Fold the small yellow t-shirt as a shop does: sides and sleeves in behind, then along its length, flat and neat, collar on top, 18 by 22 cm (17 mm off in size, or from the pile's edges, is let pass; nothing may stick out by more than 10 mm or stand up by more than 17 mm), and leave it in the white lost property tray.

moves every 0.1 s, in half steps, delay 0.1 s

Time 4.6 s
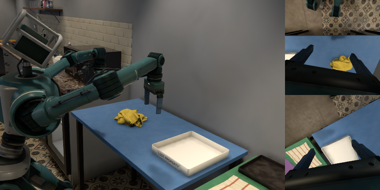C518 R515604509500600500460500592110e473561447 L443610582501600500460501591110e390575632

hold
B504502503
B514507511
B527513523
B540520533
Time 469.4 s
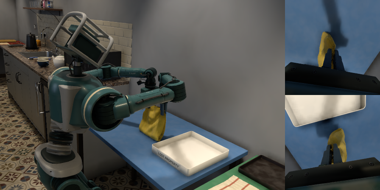C518 R536640582505600502420505440007e539581506 L516638608504600503579495561007e444593633

R496448499504500493500 L497448497506500494500
R499452499504500493500 L499452499506500494500
R500452500506500492500 L501452499506500492500
R503456503506500492500 L503456503506500492500
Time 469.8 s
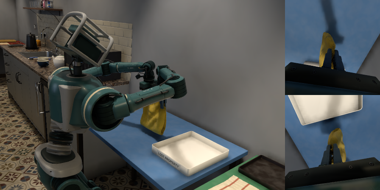C518 R535629582509599506420511440007e538576504 L515628608508599507578489561007e443588634

R506460506506500492500 L507460504506500492500
R511468509507500493500e494480497 L511468509507500493500
R515472510507500493500e494482497 L514472511507500493500
R515480510504500493500e496488501 L514480511506500494500
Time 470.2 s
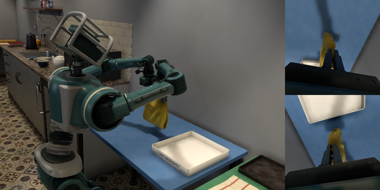C518 R537621583515598511421518441007e537571503 L517620609514598511578482560007e442583633

R514484511503500494500e496492504 L514484511503500494500
R510488510503500497500 L513488510501500496500
R508492506 L510492507
R504496504501500499500 L506494503501498499500
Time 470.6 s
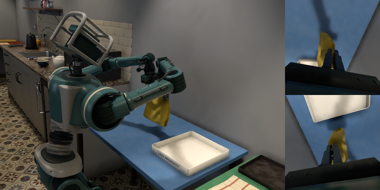C518 R539618585518598513422522442007e536570503 L520617611517598513577478560007e443582633

R501498501
L500500500501500499500
hold
hold
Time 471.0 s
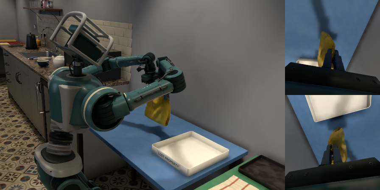C518 R540618586518597513422522442007e536569503 L520616611518597514577477560007e443581632

hold
hold
hold
hold
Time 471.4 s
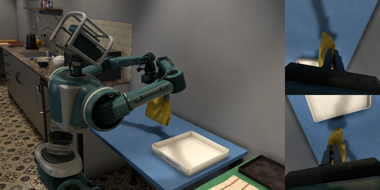C518 R540618586518597513422522442007e536569503 L520616611518597514577477560007e443581632

hold
hold
hold
hold
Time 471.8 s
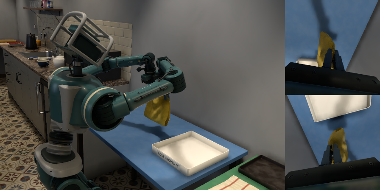C518 R540618586518597513422522442007e536569503 L520616611518597514577477560007e443581632

hold
hold
hold
hold
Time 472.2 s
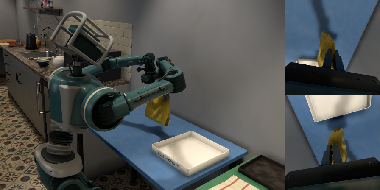C518 R540618586518597513422522442007e536569503 L520616611518597514577478560007e443581632

hold
hold
hold
hold
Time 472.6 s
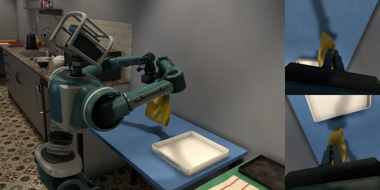C518 R540618586518597513422522442007e536569503 L520616611518597514577477560007e443581632

hold
B500498500
B499494500
B498489500
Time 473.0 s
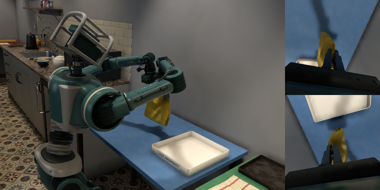C518 R540618585518597513422522442007e536569503 L520616611518597514577477560007e443581632

B498484500
B497479500
L500500500 B496475501
B496472501
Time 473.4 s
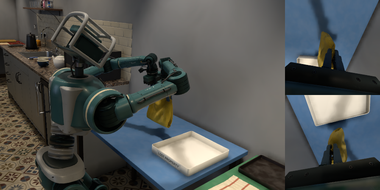C518 R543618579518597513422522442007e539569498 L524616605518597514577478560007e446581627

B496468500
B495465500
B495463500
B495462501
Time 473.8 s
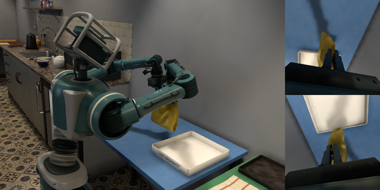C518 R550618567518597513422522441007e546569487 L530616593518597514577478560007e452581616

B495462501
B494461501
B494461500
B495463500
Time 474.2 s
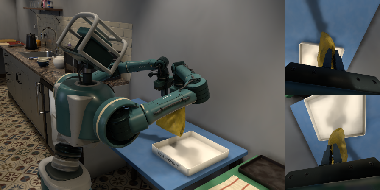C518 R558618553518597513422522441007e554569473 L538616579518597514576478560007e460581602

B495465500
B495468501
B496471501
B497475500
